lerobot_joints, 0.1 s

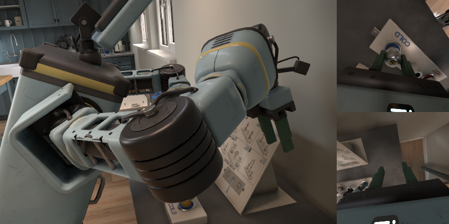R joints 142 69 -95 116 93 -96 45, 464 -359 315, 29 -7 -95, 1 -100 8, 48. L joints 117 -7 -104 101 -91 75 135, 326 -109 80, 0 0 -100, -46 89 0, 41. Torso joints 427. Base. Camera 118 -865 570, 22 93 -29, 97 -25 -7
{"right_j1.pos": 142.4, "right_j2.pos": 68.6, "right_j3.pos": -94.7, "right_j4.pos": 116.3, "right_j5.pos": 93.1, "right_j6.pos": -96.3, "right_j7.pos": 45.5, "right_grip.pos": 43, "left_j1.pos": 116.8, "left_j2.pos": -6.9, "left_j3.pos": -104.3, "left_j4.pos": 100.7, "left_j5.pos": -90.7, "left_j6.pos": 75.5, "left_j7.pos": 134.9, "left_grip.pos": 37, "t1.pos": 426.6, "forward.pos": 0.0, "left.pos": 0.0, "turn_left.pos": 0.0}

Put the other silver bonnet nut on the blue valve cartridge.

{"right_j1.pos": 142.4, "right_j2.pos": 68.6, "right_j3.pos": -94.7, "right_j4.pos": 116.3, "right_j5.pos": 93.1, "right_j6.pos": -96.3, "right_j7.pos": 45.5, "right_grip.pos": 43, "left_j1.pos": 116.6, "left_j2.pos": -7.0, "left_j3.pos": -104.5, "left_j4.pos": 100.6, "left_j5.pos": -90.9, "left_j6.pos": 75.4, "left_j7.pos": 135.0, "left_grip.pos": 28, "t1.pos": 426.6, "forward.pos": 0.0, "left.pos": 0.1, "turn_left.pos": 0.0}
